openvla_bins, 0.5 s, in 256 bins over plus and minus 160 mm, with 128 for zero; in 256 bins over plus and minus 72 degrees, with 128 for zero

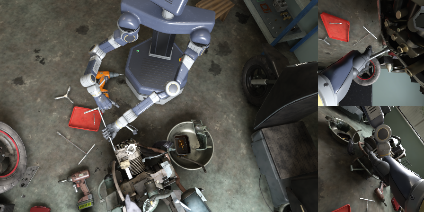R -326 22 1333, -6 54 84, 73 60 -33, 0, tips 60 98 79, 23 47 57, 6 43 49, -10 36 48, -30 47 53. L -348 215 1266, -65 65 -40, 44 -10 -89, 0, tips 54 -100 78, 23 -47 56, 5 -45 53, -12 -42 47, -29 -42 44. Base. Camera 1641, 11 -37 -92

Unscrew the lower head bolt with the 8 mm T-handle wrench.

126 129 122 127 123 127 0 129 127 128 128 131 150 128 127 149 129 127 151 128 130 148 128 127 131 128 128 128 0 128 128 128 128 128 128 128 128 128 128 128 128 128 128 128 128 128 128
